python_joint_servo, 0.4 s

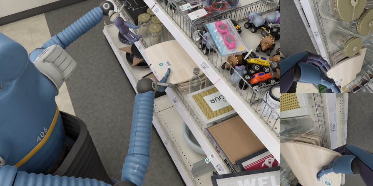R joints 65 -19 -91 90 -144 50 27, 372 634 103, 9 100 0, 0 0 -100, 15, tips 15 31 145, 23 61 142, 6 61 142, -11 61 138. L joints -47 23 84 106 113 -84 114, 122 833 168, 95 -30 5, -4 2 100, 55, tips 15 -7 144, 23 -77 142, 6 -76 142, -10 -78 138. Torso joints 236. Camera 708 -299 1106, -32 57 -76, 92 39 -10
right.servo_j([1.126, -0.324, -1.585, 1.571, -2.520, 0.873, 0.480])
right.gripper.move(0.015)
right.move_thumb(0.015, 0.031, 0.145)
right.move_index(0.023, 0.061, 0.142)
right.move_middle(0.006, 0.061, 0.142)
right.move_ring(-0.011, 0.061, 0.138)
left.servo_j([-0.822, 0.399, 1.470, 1.854, 1.966, -1.465, 1.989])
left.gripper.move(0.055)
left.move_thumb(0.015, -0.007, 0.144)
left.move_index(0.023, -0.077, 0.142)
left.move_middle(0.006, -0.076, 0.142)
left.move_ring(-0.010, -0.078, 0.138)
torso.move(0.236)

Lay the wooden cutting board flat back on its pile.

right.servo_j([1.097, -0.316, -1.596, 1.560, -2.553, 0.843, 0.485])
right.gripper.move(0.000)
right.move_thumb(0.016, 0.047, 0.143)
right.move_index(0.022, 0.048, 0.138)
right.move_middle(0.006, 0.052, 0.139)
right.move_ring(-0.010, 0.056, 0.136)
left.move_middle(0.006, -0.077, 0.142)
left.move_ring(-0.010, -0.077, 0.138)
